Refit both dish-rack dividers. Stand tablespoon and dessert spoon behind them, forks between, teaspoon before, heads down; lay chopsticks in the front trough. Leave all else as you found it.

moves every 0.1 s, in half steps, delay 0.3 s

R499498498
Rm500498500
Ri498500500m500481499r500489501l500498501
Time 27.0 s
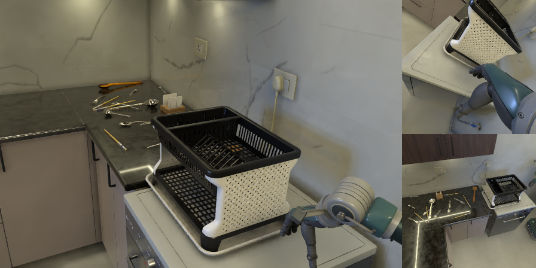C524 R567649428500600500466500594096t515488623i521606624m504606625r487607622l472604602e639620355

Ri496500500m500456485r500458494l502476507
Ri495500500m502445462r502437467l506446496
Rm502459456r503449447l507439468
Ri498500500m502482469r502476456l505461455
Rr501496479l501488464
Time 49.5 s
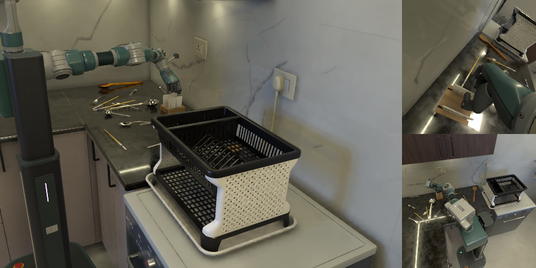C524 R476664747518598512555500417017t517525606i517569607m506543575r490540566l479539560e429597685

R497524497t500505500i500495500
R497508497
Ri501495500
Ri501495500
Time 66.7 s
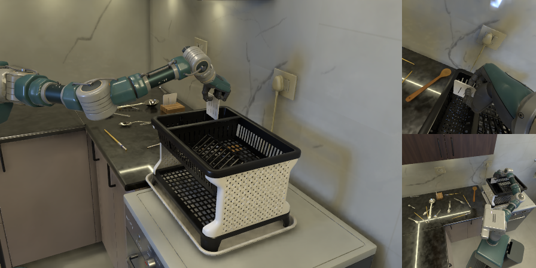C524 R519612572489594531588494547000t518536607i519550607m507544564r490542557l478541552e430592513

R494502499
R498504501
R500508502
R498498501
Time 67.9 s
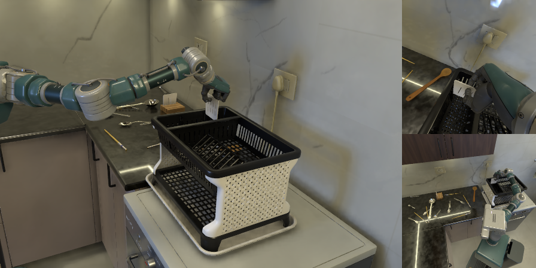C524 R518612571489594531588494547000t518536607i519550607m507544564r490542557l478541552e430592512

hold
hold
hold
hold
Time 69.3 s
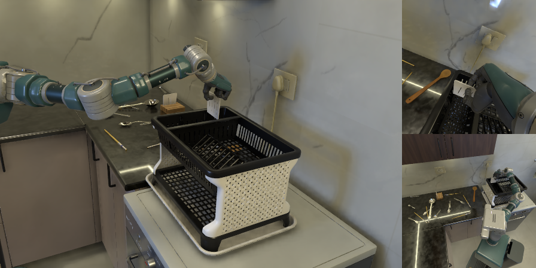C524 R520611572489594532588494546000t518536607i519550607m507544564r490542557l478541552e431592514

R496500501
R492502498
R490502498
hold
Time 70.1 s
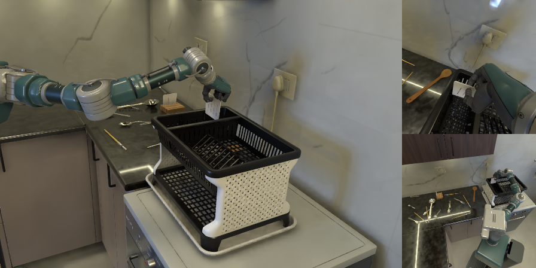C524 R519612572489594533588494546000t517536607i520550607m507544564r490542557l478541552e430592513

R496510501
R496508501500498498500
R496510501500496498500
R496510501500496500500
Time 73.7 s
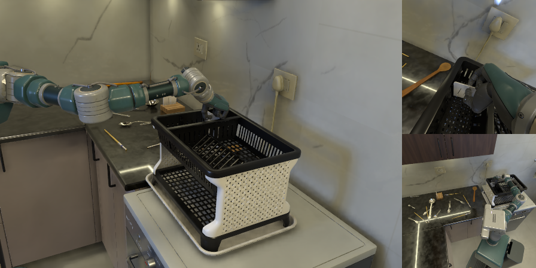C524 R519629573492595529588494547000t517536607i520550607m507544564r490542557l478541552e429594509

R498470501
R498470501
R498472501
R496482499498500500500
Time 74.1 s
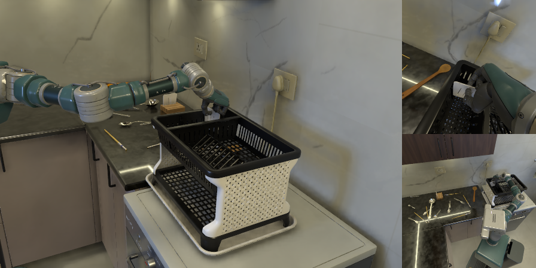C524 R519624573492595529588494546000t517536607i520550607m507544564r490542557l478541552e429593510

hold
hold
hold
hold
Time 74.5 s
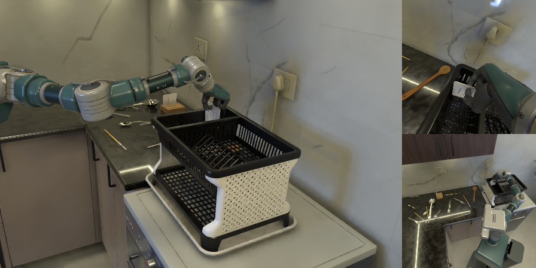C524 R519620573492596528588494547000t517536607i520550607m507544564r490542557l478541552e429592511

R498498500502506499500
R500498500504514499500
R500498500504522499500
R500498500504524499500
R500500500502518499500
R498504501
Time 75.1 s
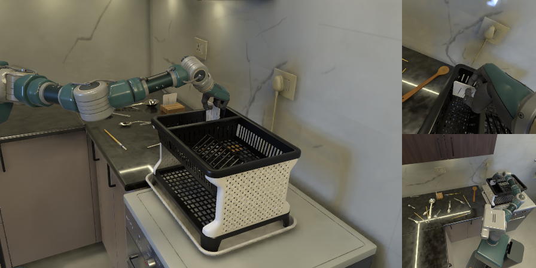C524 R520620573493595530590493542000t517536607i520550607m507544564r490542557l478541552e428592510

R496508501500498498500
R496508501500492498500
R494508500500490500500
R492510500500490500500
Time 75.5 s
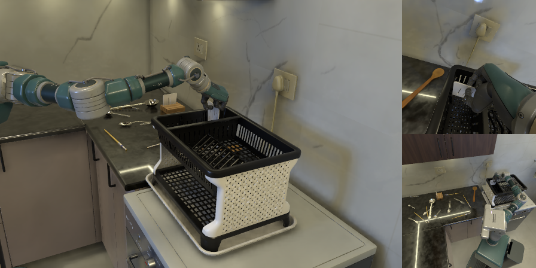C524 R520620573498595532595492530000t517536607i520550607m507544564r490542557l478541552e427590507

R494510500500490500500
R494510499500492500500
R494510500498494500500
R496510501499498498500
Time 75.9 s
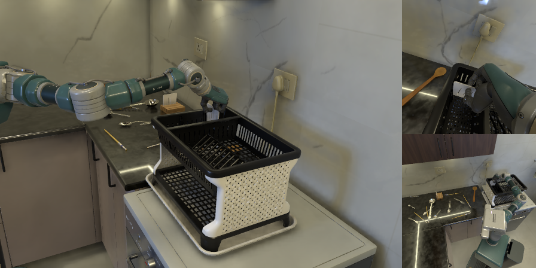C524 R520623573496594533593491536000t517536607i520550607m507544564r490542557l478541552e427591507

R496510501499502498500
R498510501496506499500
R498510501496506499500
R498510501498506500500
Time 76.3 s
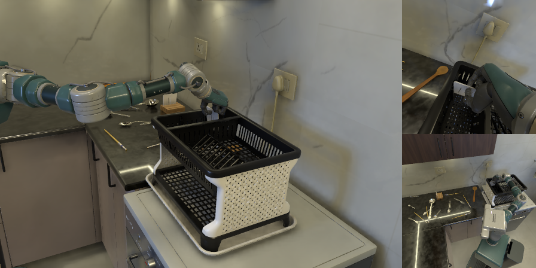C524 R519625573496595532591491540000t517536607i520550607m507544564r490542557l478541552e427592507

R498510500499506498500
R498510500
R498510501498502500500
R497510503498500500500
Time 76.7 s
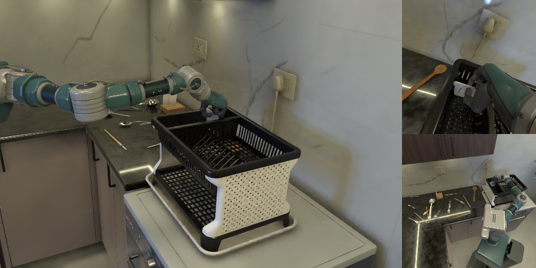C524 R519627573497595530592491537000t517536607i520550607m507544564r490542557l478541552e426592507

R497510503
R498498501500500500500
hold
hold
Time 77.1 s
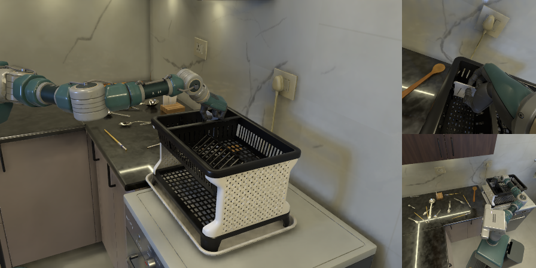C524 R520630573499596529593490535000t518536607i520550607m507544564r490542557l478541552e426591506

R496498501
hold
hold
R498486501
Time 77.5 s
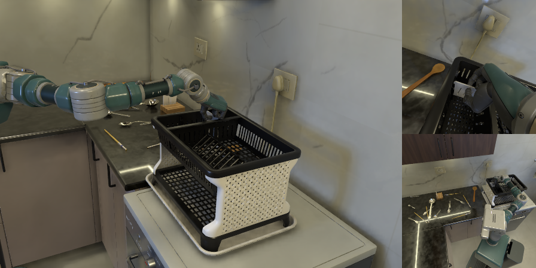C524 R520630573499596529593490536000t518536607i520550607m507544564r490542557l478541552e426591507

R496474501
R496468501t502504498i501497498
R496466501
R498468501
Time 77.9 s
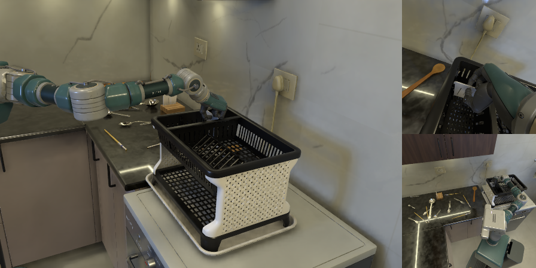C524 R520629573499596529593490536000t518536607i520550607m507544564r490542557l478541552e426591507

R498472501
R498482501
hold
hold
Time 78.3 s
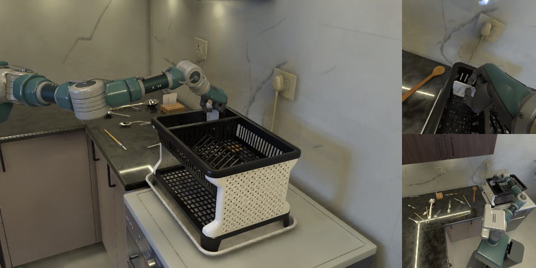C524 R520622573499596529593490535000t518536607i521550607m507544564r490542557l478541552e427590507

R498498501498500500500
hold
hold
hold
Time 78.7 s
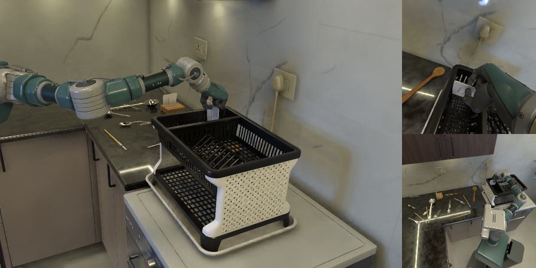C524 R520620573499596529593490535000t518536607i521550607m507544564r490542557l478541552e427590507

R497500497500496502500
R493500494500486506500
R493502494500484508500
R496504499499494504500
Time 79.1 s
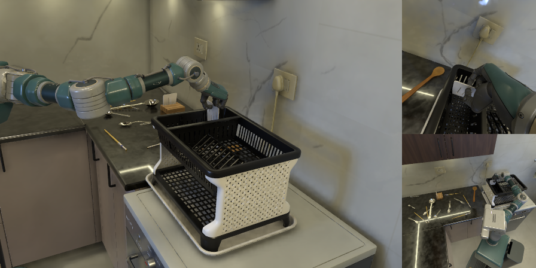C524 R520620573499596528593491536000t518536607i521550607m507544564r490542557l478541552e427590508

R498506501500502500500
R498508501500508500500
R500510502500510500500
R501510502500510500500
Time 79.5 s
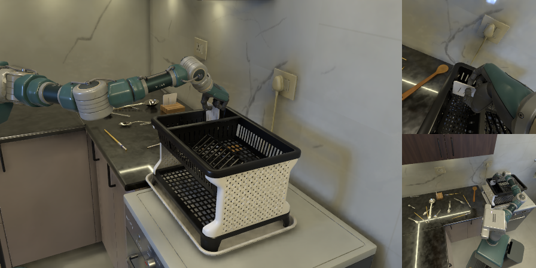C524 R519621572493596528590494542000t519536607i521550607m507544564r490542557l478541552e428591509

R500510502500510500500
R500510502498508500500
R498510501
R497510503498502500500
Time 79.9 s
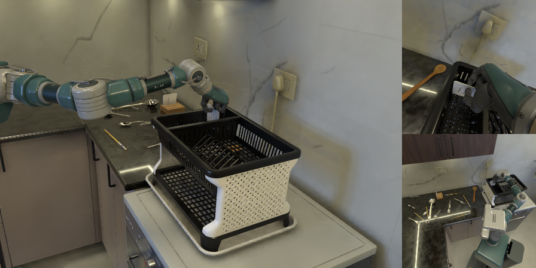C524 R520623572495596528593494536000t519536607i521550607m507544564r490542557l478541552e428591509

R498510501498500500500
R496510501498496500500
R494508500499494498500
R494508500497494497500
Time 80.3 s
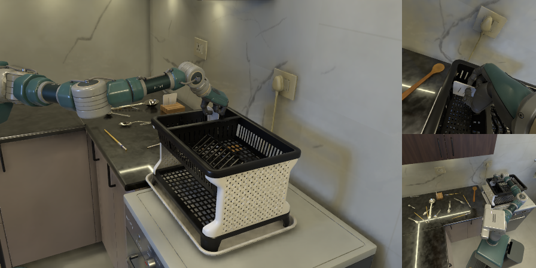C524 R520626572496596527594495533000t519536607i521550607m507544564r490542557l478541552e428590509

R494510500
R496512501498496500500
R496510501498498500500
R496510501
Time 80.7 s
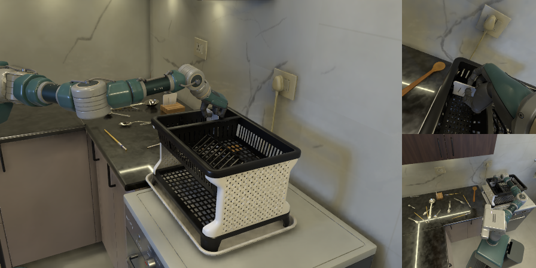C524 R520628572496597525593494537000t519536607i521550607m507544564r490542557l478541552e427590508

R496510501499500498500
R498510500
R498498500
hold
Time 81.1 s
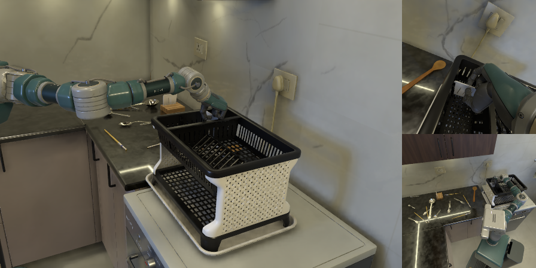C524 R519630572497597524592494538000t519536607i521550607m507544564r490542557l478541552e427591508

hold
hold
R496498501
hold
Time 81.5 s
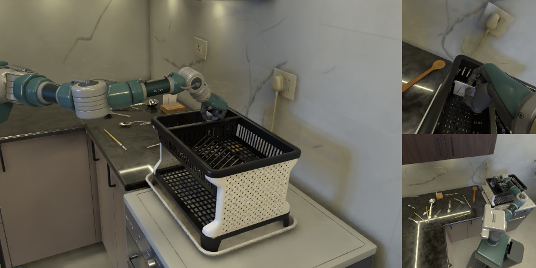C524 R520630572497597523592494538000t519537607i521550607m507544564r490542557l478541552e427591508

R496492501
R496478501
R496468501
R498466501
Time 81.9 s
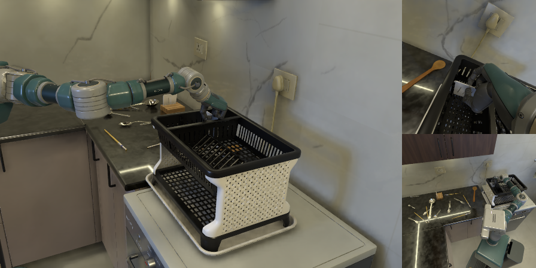C524 R519630572497597524592494538000t519537607i521550607m507544564r490542557l478541552e427591508

R498466500
R498468500
R496474499
hold
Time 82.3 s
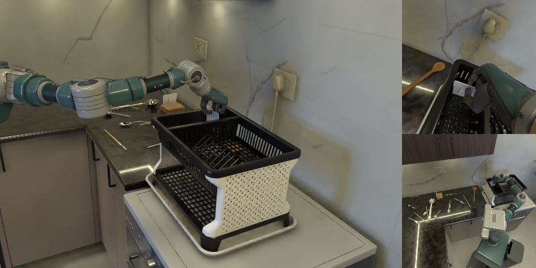C524 R519624572497597524592494538000t519537607i521550607m507544564r490542557l478541552e427590508

hold
hold
hold
R498498501
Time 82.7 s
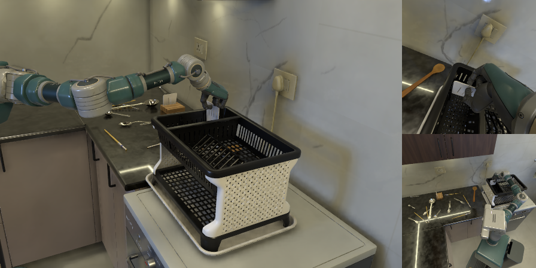C524 R519620572497597524592494538000t519537607i521550607m507544564r490542557l478541552e428589509

hold
hold
hold
R500498500505506505500
R502498500508514508500
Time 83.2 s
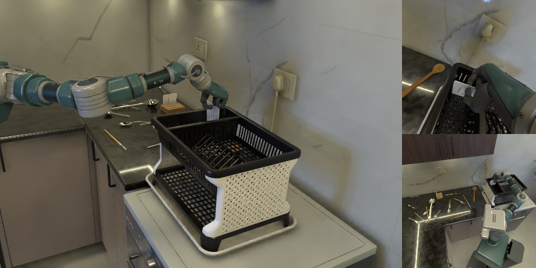C524 R519620572497597524592494538000t519537607i521550607m507544564r490542557l478541552e428589509

R500502500507510506500
R498506500
R496508499500496500500
R494510500500492500500
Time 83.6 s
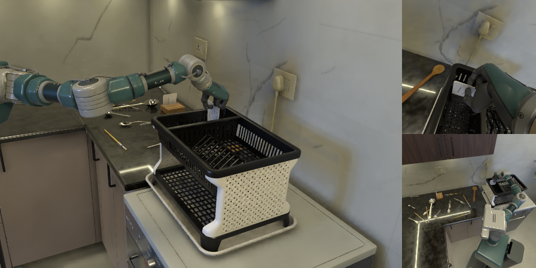C524 R520620572495596527595496532000t519537607i521550607m507544564r490542557l478541552e428589510

R492510500500490500500
R494510500500490498500
R494510499500490498500
R494510499498492500500
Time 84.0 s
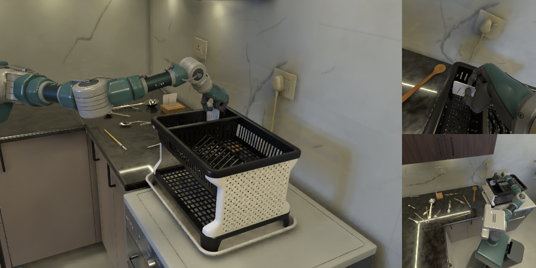C524 R520622572493596528593496536000t519537607i521550607m507544564r490542557l478541552e428590509

R494510500
R493510502498498500500
R496510501499502498500
R496496499500500500500
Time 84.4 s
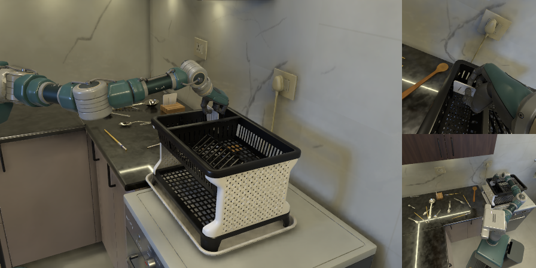C524 R519624572492596527591496542000t519536607i521551607m507544564r490542557l478541552e428591509

R496492499500500500500
hold
hold
hold
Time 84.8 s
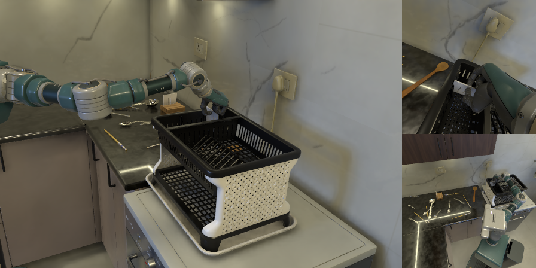C524 R519625572492596527591496542000t519537607i521551607m507544564r490542557l478541552e428591509

hold
R494488499498500500500
R494476499
R496472501
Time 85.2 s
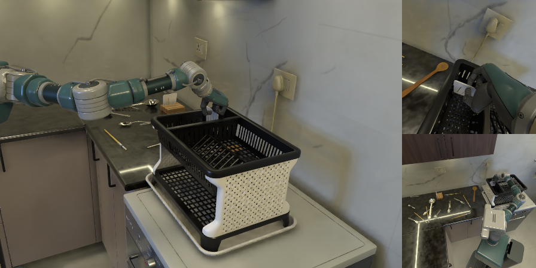C524 R519625572493596526591496542000t519537607i521551607m507544564r490542557l478541552e428591509

R498474501
R496484501
hold
hold
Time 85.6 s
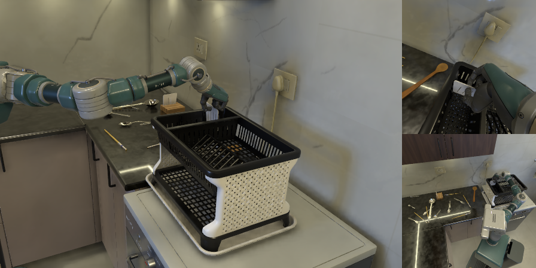C524 R519621572493596526591496542000t519537607i521551607m507544564r490542557l478541552e428590509

hold
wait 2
R498484500
R498472500
R496466501
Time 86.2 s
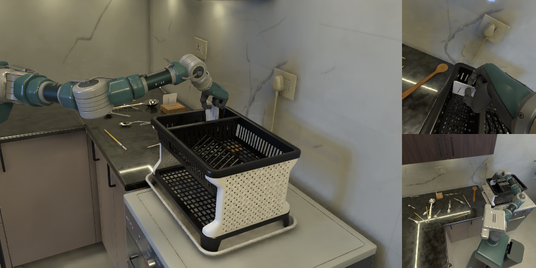C524 R519620572493596526591496542000t519537607i521551607m507544564r490542557l478541552e428590510

R496466501
R498466501
R496468499502502500500
R496478493505504505500
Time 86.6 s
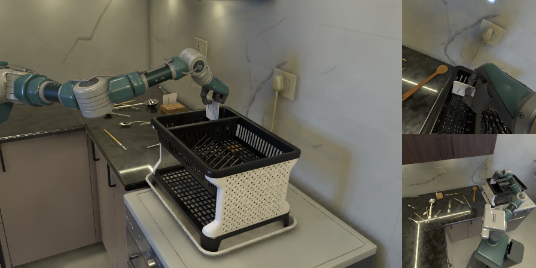C524 R519614572493596526591496542000t519537607i521551607m507544564r490542557l478541552e429590511

R495490488506506510500
R494498492
R495500497501502502500
hold
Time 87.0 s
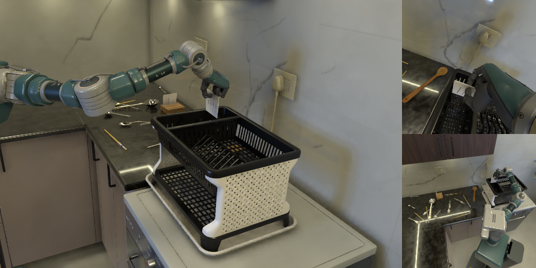C524 R518609571491596528592497540000t519537607i521550607m507544564r490542557l478541552e430589512

R498498501
R498498501
hold
hold
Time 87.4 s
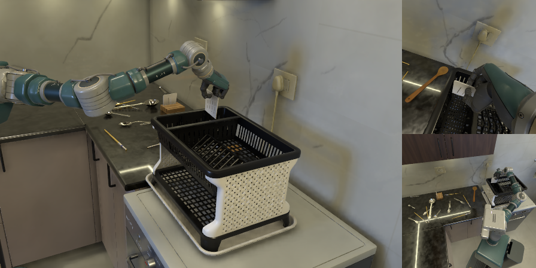C524 R518609570489595529592499538000t519537607i521550607m507544564r490542557l478541552e429589512

R498500501499498498500
R498502501498498493500
R498504501500498494500
R496504499
R496504501
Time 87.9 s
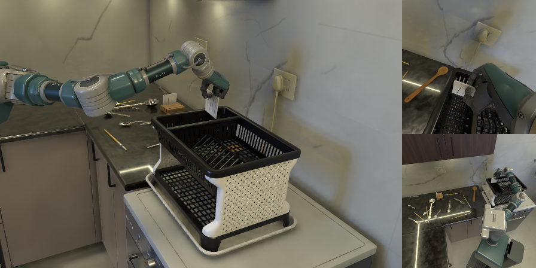C524 R518609570490595528592498539000t519537607i521550607m507544564r490542557l478541552e430589512

R498504501
R498504501
R500502502
R500502502
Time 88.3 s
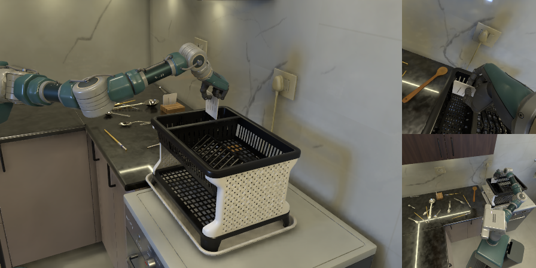C524 R518610570492596528592496540000t519537607i521550607m507544564r490542557l478541552e429589511

hold
R496500501
R492500498
R490502498
